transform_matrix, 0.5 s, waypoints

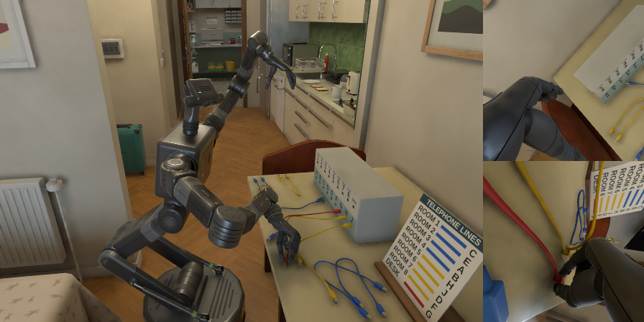R 463 -320 804, -10 -75 -65, 99 -14 0, 0, tips 15 37 124, 16 57 125, 7 43 68, -10 40 60, -21 40 55. L 399 298 1266, 0 0 -100, -100 0 0, 96, tips 15 12 123, 21 -106 124, 4 -106 125, -13 -107 122, -28 -104 102. Base. Camera 462 -1211 1557, -15 90 -40, 99 15 -2
right matrix: 0.094 0.990 -0.104 0.463 0.646 -0.141 -0.750 -0.320 -0.757 0.003 -0.653 0.804; gripper: 0.000; thumb: 0.015 0.037 0.124; index: 0.016 0.057 0.125; middle: 0.007 0.043 0.068; ring: -0.010 0.040 0.060; little: -0.021 0.040 0.055
left matrix: 0.000 -1.000 -0.002 0.399 -1.000 0.000 -0.001 0.298 0.001 0.002 -1.000 1.266; gripper: 0.096; thumb: 0.015 0.012 0.123; index: 0.021 -0.106 0.124; middle: 0.004 -0.106 0.125; ring: -0.013 -0.107 0.122; little: -0.028 -0.104 0.102
base: 0.000 0.000 0.000

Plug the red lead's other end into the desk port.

right matrix: -0.067 0.995 -0.075 0.471 0.660 -0.012 -0.752 -0.309 -0.749 -0.100 -0.655 0.874; thumb: 0.019 0.066 0.111; index: 0.021 0.028 0.111; middle: 0.007 0.045 0.063; ring: -0.010 0.042 0.056; little: -0.021 0.041 0.051
left matrix: 0.000 -1.000 -0.001 0.399 -1.000 0.000 0.000 0.298 0.000 0.001 -1.000 1.266
